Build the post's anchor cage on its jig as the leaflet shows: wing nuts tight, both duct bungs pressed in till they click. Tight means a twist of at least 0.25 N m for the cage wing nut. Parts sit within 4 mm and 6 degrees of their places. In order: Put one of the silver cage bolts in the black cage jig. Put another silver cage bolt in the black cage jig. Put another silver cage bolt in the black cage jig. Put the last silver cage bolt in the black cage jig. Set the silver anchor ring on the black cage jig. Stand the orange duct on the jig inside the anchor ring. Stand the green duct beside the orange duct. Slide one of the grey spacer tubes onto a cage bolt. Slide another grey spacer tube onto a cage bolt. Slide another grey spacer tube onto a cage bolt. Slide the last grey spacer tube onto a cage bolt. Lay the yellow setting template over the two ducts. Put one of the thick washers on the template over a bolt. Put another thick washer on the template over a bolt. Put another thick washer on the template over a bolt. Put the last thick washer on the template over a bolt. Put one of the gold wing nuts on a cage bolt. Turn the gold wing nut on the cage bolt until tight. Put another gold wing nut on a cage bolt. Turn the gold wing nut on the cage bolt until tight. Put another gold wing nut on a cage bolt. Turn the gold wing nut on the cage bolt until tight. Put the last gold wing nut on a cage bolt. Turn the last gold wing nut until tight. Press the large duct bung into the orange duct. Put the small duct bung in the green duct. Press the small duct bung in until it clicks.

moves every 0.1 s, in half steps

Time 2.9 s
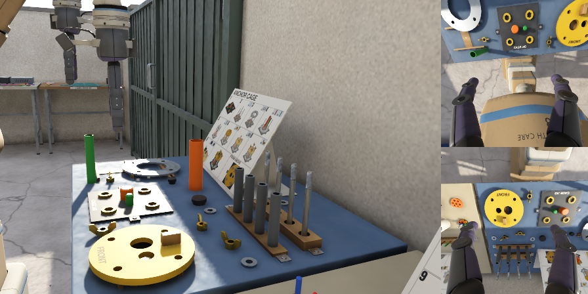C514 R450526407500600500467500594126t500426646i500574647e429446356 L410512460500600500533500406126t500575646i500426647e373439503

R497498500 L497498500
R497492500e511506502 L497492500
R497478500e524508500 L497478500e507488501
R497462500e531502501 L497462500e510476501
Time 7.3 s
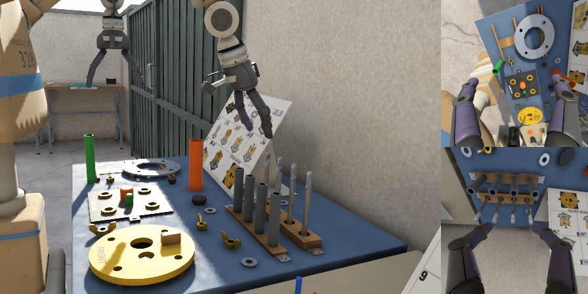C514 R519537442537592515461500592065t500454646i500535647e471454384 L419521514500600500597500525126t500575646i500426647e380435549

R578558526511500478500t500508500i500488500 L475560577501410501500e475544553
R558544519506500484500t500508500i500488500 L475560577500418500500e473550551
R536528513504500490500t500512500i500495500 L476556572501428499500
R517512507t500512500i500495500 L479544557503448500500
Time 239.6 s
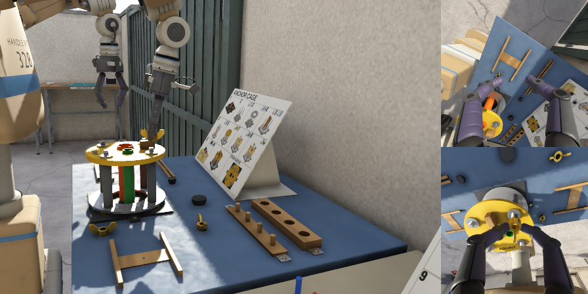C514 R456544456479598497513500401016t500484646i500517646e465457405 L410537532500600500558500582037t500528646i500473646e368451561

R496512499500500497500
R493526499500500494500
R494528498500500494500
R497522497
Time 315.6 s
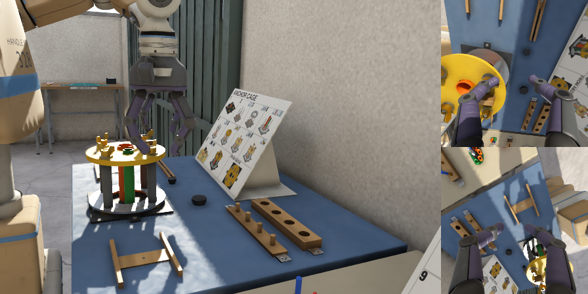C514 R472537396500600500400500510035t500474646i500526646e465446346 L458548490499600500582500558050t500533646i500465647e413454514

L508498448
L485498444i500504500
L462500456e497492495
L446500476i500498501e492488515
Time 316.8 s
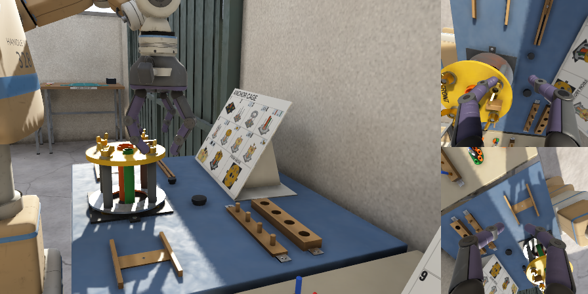C514 R472536396500600500400500510035t500474646i500526646e465446346 L452548491500600500582500558054t500533646i500462647e411453519

L547498474i500506499
L531498456i500507499
L505498446i500507499
L482498444i500505499
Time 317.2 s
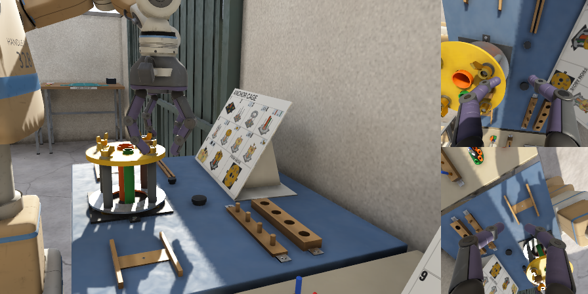C514 R472537396500600500400500510035t500474646i500526646e465446346 L460548484500600501582500558046t500533646i500469646e414455509

L459498459
L443500479i500498501
L441500506i500496501
L448500529i500495502
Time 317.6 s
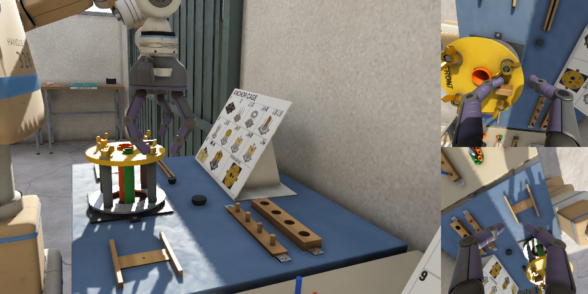C514 R472536396500600500400500510035t500474646i500526646e465446346 L450548479500600501582499558043t500533646i500472646e413454513

L467498546i500495501
L488498556i500495501
L513498554i500497500
L534498540i500499500
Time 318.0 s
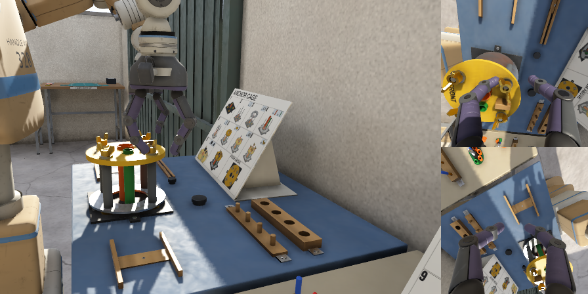C514 R472536396500600500400500510035t500474646i500526646e465446346 L448548489500600500582500558051t500533646i500465647e410453521

L548498518i500502500e513508474
L554498497e518510455
L544498472i500506500e521514446
L528498453i500507499e518514446
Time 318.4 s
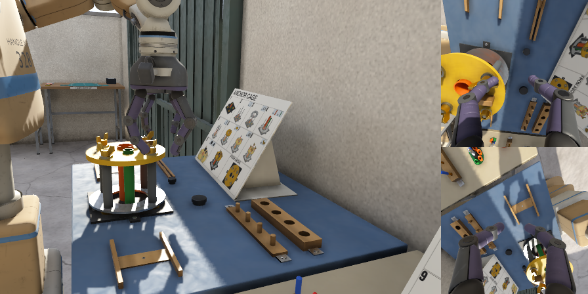C514 R472536396500600500400500510035t500474646i500526646e465446346 L458548489499600500582500558052t500533646i500464647e413455514

L504498445i500507499e510508458
L480498445e504502477
L457500462e497494503
L444500482i500497500
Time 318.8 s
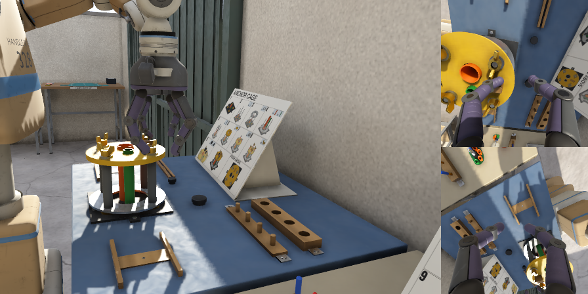C514 R472536396500600500400500510035t500474646i500526646e465446346 L456548479500600501582500558042t500533646i500473646e414455509

L443500511i500496501
L450498533i500495501
L469498547i500494501
L491498556
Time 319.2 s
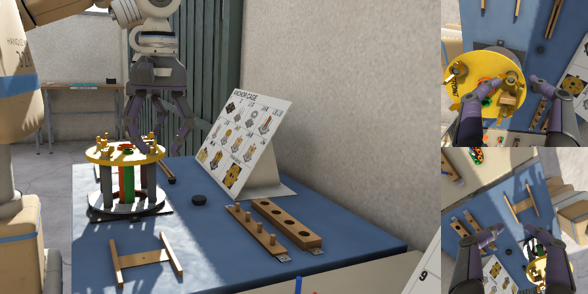C514 R472536396500600500400500510035t500474646i500526646e465446346 L446549484500600500582499558047t500533646i500469647e411453519

L517498553i500497500
L538498539
L549498517
L552498493i500504500
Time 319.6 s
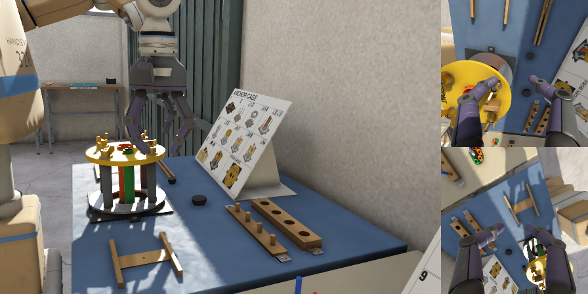C514 R472536396500600500400500510035t500474646i500526646e465446346 L453549492500600500582500558053t500533646i500462647e412455519

L542498468i500506499
L527498452i500507499
L501498445i500507499
L475500446
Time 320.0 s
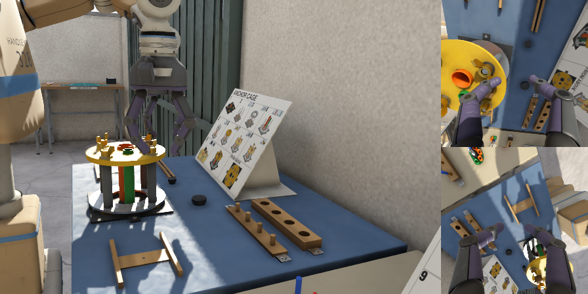C514 R472537396500600500400500510035t500474646i500526646e465446346 L459549483500600500582500558045t500533646i500470646e415457509

L454500465
L441500485
L446498513i500496501e487488539
L460498534i500495502e484488542
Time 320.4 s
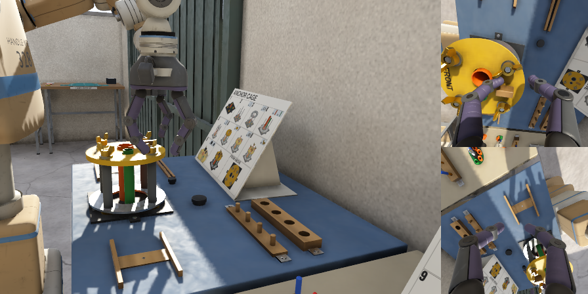C514 R472537396500600500400500510035t500474646i500526646e465446346 L450549479500600500582499558043t500533646i500473646e413455514

L476498527i500494501
Li500494501
L496498504
hold
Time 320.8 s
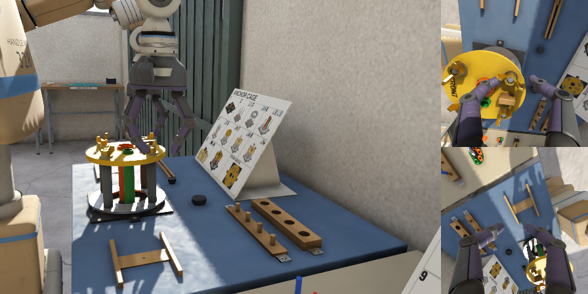C514 R472536396500600500400500510035t500474646i500526646e465446346 L447549482500600500582500558049t500533646i500467647e412454517

L496498502t500495500
L494498498i500501500
L495498493500498500500t500495500
L494498492t500499500i500503500
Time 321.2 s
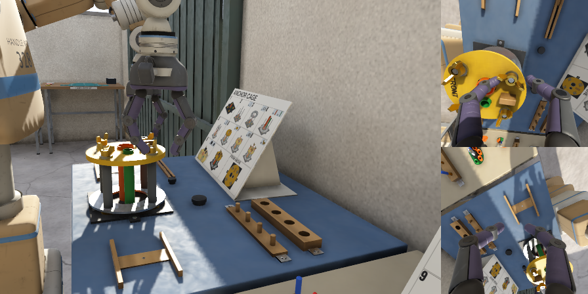C514 R472536396500600500400500510035t500474646i500526646e465446346 L447549482500600500581500558044t500528646i500467647e412454517

L494498492t500496499i500508498
L494498492499504499500t500497500i500505500
L494498495499516499500i500505500
L496496499500540500500i500504500
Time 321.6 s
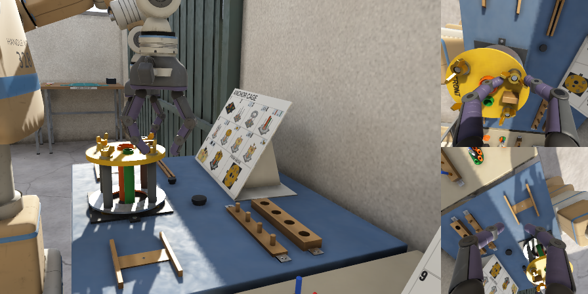C514 R472536396500600500400500510035t500474646i500526646e465446346 L446549480500600500584500555035t500525646i500472647e412454516

L497496500500566500500t500496499i500506499
L497498500500586500500t500492498i500511497
L497498500500598500500i500511497
L497498500500602500500t500496499i500506499e495478482
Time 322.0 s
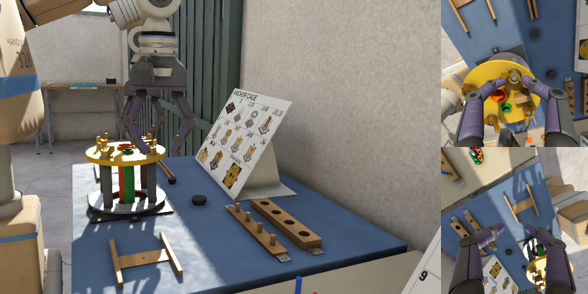C514 R472537396500600500400500510035t500474646i500526646e465446346 L446549480500600500600500499023t500520645i500481645e412451514

L497496500500604500500t500501500i500500501
L497496500499602499500i500499501
L496498502499596499500
L496498502500578500500
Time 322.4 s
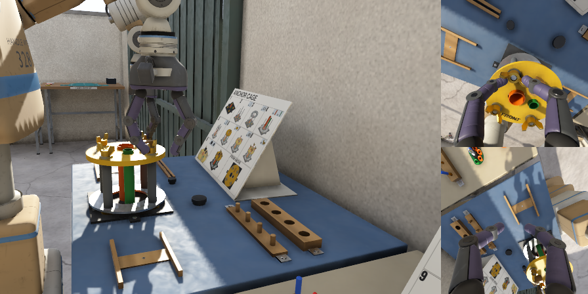C514 R472536396500600500400500510035t500474646i500526646e465446346 L446549480500600500573500431024t500521645i500481646e410447511

L497498500500560500500
L499498501500548500500t500501500i500499500e501504501
L497498500499544499500i500498500
L496498502499544499500
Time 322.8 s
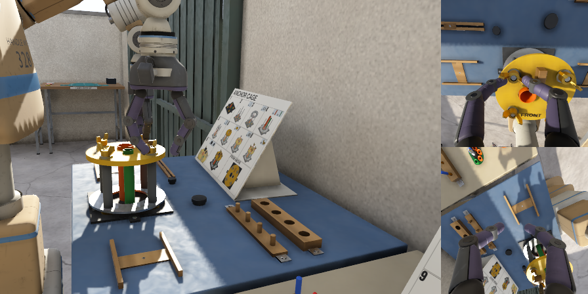C514 R472537396500600500400500510035t500474646i500526646e465446346 L446549480500600499541500409025t500522645i500479646e410446511

L497498503501542499500t500501501
L499498501500540500500i500498501e503504497
L497496500500536500500e504510504
L499498501500522500500t500501500
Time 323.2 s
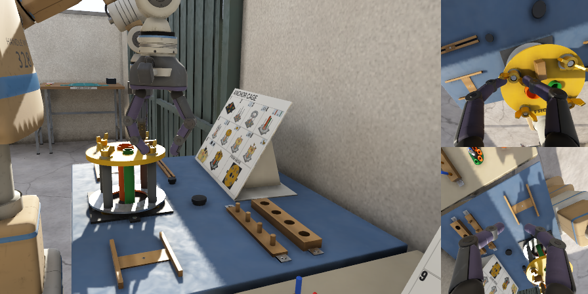C514 R472537396500600500400500510035t500474646i500526646e465446346 L446549480500600500513500401026t500522646i500479646e410446511

hold
hold
hold
L499498501500522500500
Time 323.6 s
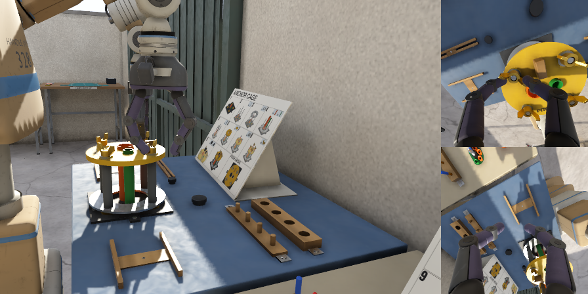C514 R472536396500600500400500510035t500474646i500526646e465446346 L446549480499600500508500400027t500523646i500479646e410447511

L499498501500538500500
L499498501500530497500
hold
L499498501500504500500
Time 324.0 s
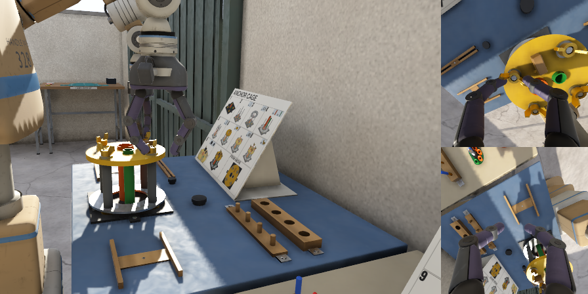C514 R472536396500600500400500510035t500474646i500526646e465446346 L446549480500600500492500400027t500523646i500479646e410446510

hold
hold
L497498500499520499500e503508505
L497498500499534499500
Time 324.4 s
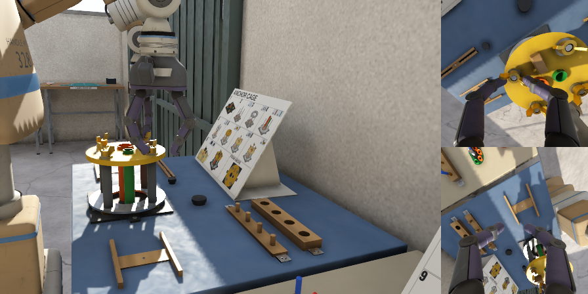C514 R472537396500600500400500510035t500474646i500526646e465446346 L446549480500600499485499401027t500523646i500479646e410446510

L499498501500528500500
hold
hold
hold
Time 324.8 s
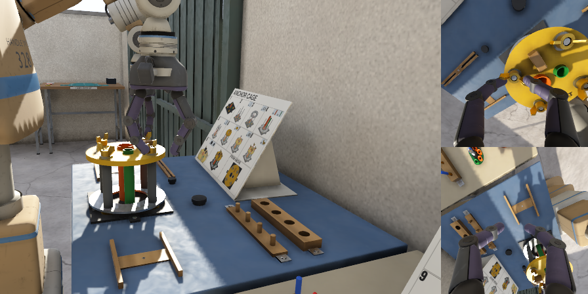C514 R472536396500600500400500510035t500474646i500526646e465446346 L446549480499600500478500403028t500524646i500479646e410446510

L497498500499520499500
L497498500499532499500
L497498500501526499500
hold
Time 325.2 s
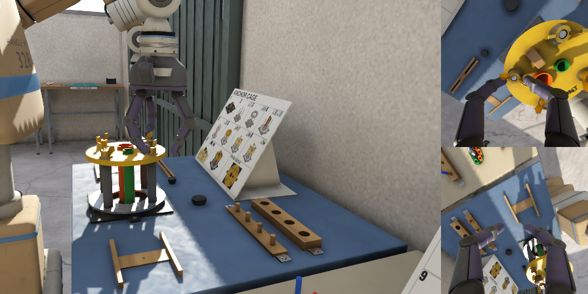C514 R472536396500600500400500510035t500474646i500526646e465446346 L446549480500600500465500406028t500524646i500479646e410445509

hold
L499498501499518499500
L499498501499530499500e503508505
L499498501500524500500
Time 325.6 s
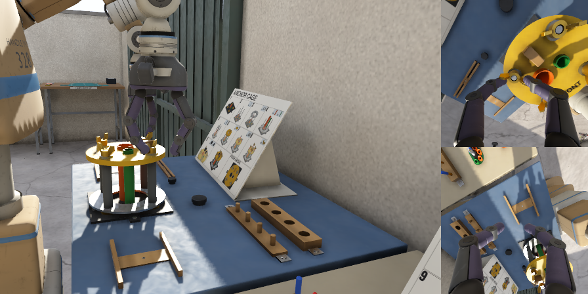C514 R472536396500600500400500510035t500474646i500526646e465446346 L446549480500600500456500410028t500524646i500479646e410446510

L500498500500514500500
hold
hold
L499498499499478499500
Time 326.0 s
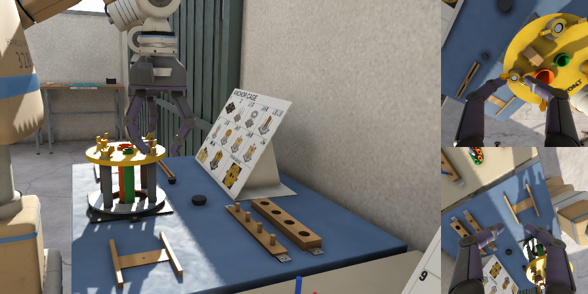C514 R472536396500600500400500510035t500474646i500526646e465446346 L446549480500600500457500410028t500524646i500479646e410446510

L499498499499452499500
L499498501500464500500
Lt500501500i500497500
hold
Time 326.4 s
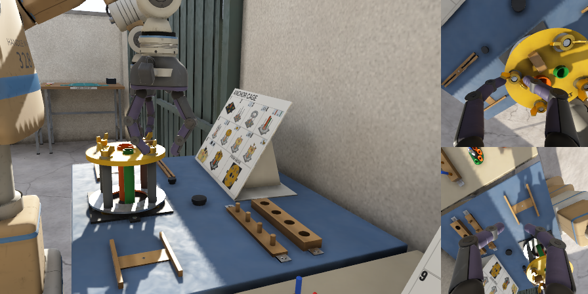C514 R472537396500600500400500510035t500474646i500526646e465446346 L446549480499600500477500403030t500524646i500477646e410448511

hold
hold
hold
R500498521t500492500i500508500 L497474500
R504502544503500500500 L495450503500496500500
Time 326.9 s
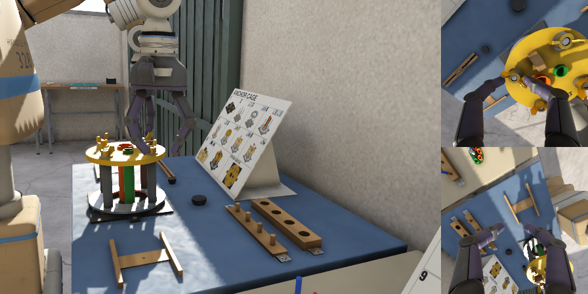C514 R472537397500600500400500510038t500472646i500527646e465446348 L446547480500600500477500403032t500524646i500476646e410446511

R507516565506502500500i500507500 L487448515500482500500
R511534582507504498500 L478458528500464500500
R513548597507504498500 L467468546500438500500
R515556604510504498500 L457478561500416500500
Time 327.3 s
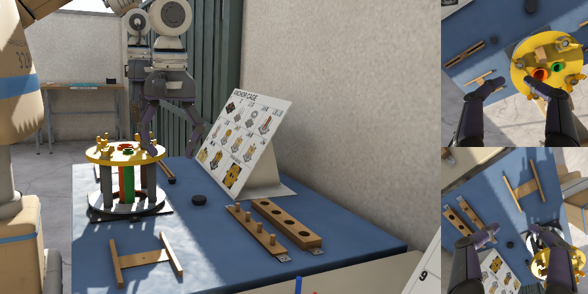C514 R475544414500600504401500512051t500466646i500533646e471450363 L442538486500600500503500400032t500524646i500476646e404441518

R515558604511504496500e522542586 L453488562500408500500
R515560601511504496500e517544584 L453492560500406500500
R515562601513504498500e511552584 L457494555500404500500
R513562600513504498500 L459494552500406503500
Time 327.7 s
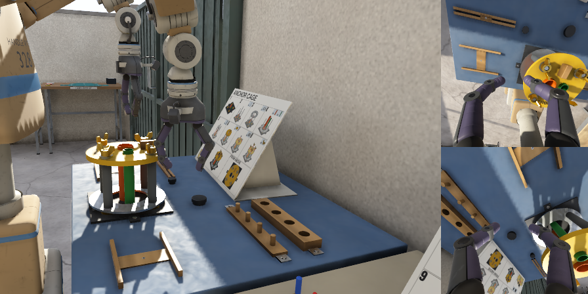C514 R479557436501599511401499515051t500466646i500534646e474459381 L433537498501600499566499425032t500524646i500476646e397441533

R516564600511506496500 L461496553500404503500
R516560597511506496500 L462498552501406501500e466506545
R516558591511504496500 L461498551500404500500e462506543
R512552580508502497500 L459496552500404500500e459506541
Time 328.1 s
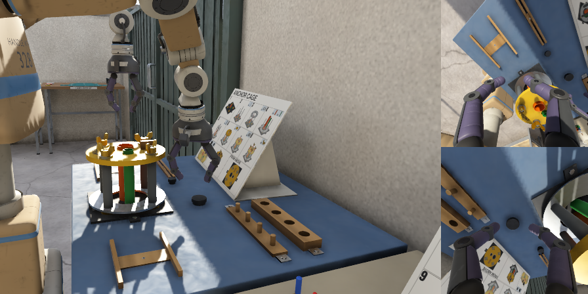C514 R482570457502598518402499518051t500466646i500534646e472472398 L425536510501600500599499486032t500524646i500476646e388443544

R509536559505502497500 L459498552501406501500
R507522538 L458498554501406501500
R504510517504500498500 L454498558500406500500
R502502504 L454498561500412500500
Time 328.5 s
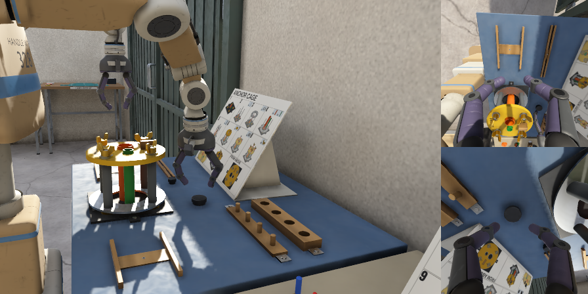C514 R484577467503598520402499519051t500466646i500534646e469479406 L416536523501600500585499553032t500524646i500476646e376445554

R499498499501500499500 L461498551500430503500
L471498536500454503500e467506516
L484498518501476501500
L493496505
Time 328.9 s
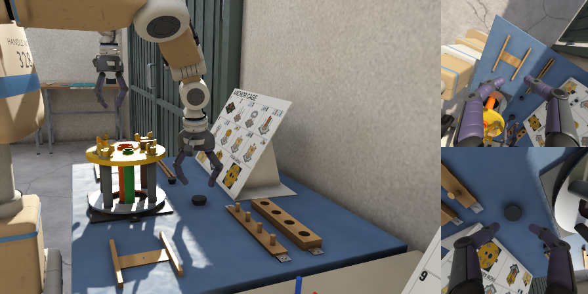C514 R484577467504598520402500519051t500466646i500534646e469479406 L410537532500600500558500581032t500524646i500476646e367448559

hold
L500496497500500500500
L500498497
hold
